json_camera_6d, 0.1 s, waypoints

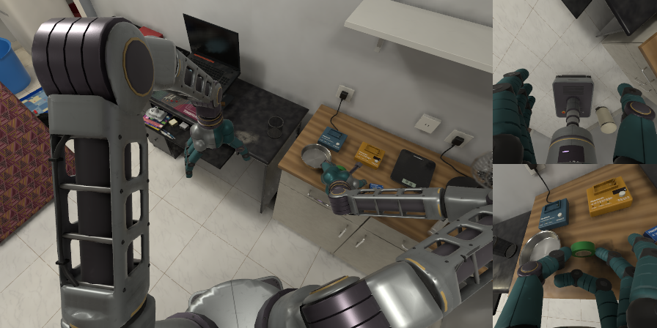R 429 29 1251, 27 -30 92, 77 64 -1, 55, tips 0 -22 234, 37 130 229, 0 62 235, -37 -30 182. L -117 -13 1057, 0 55 83, 98 -16 11, 202, tips 0 120 232, 37 -117 234, 0 -117 234, -37 -117 234. Camera 1912, 0 -55 -83
{"right": {"position": [0.429, 0.029, 1.251], "rotation": [0.579, -0.709, -0.402, 0.770, 0.637, -0.014], "gripper": 0.055, "thumb": [0.000, -0.022, 0.234], "index": [0.037, 0.130, 0.229], "middle": [0.000, 0.062, 0.235], "ring": [-0.037, -0.030, 0.182]}, "left": {"position": [-0.117, -0.013, 1.057], "rotation": [-0.198, -0.816, 0.544, 0.980, -0.165, 0.109], "gripper": 0.202, "thumb": [0.000, 0.120, 0.232], "index": [0.037, -0.117, 0.234], "middle": [0.000, -0.117, 0.234], "ring": [-0.037, -0.117, 0.234]}}

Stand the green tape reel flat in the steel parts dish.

{"right": {"position": [0.428, 0.030, 1.251], "rotation": [0.585, -0.704, -0.402, 0.767, 0.641, -0.005], "gripper": 0.041, "thumb": [0.000, -0.013, 0.230], "index": [0.037, 0.130, 0.229], "middle": [0.000, 0.056, 0.235], "ring": [-0.037, -0.031, 0.183]}, "left": {"position": [-0.116, -0.013, 1.057], "rotation": [-0.198, -0.816, 0.543, 0.980, -0.165, 0.109], "gripper": 0.202, "thumb": [0.000, 0.120, 0.232], "index": [0.037, -0.117, 0.234], "middle": [0.000, -0.117, 0.234], "ring": [-0.037, -0.117, 0.234]}}
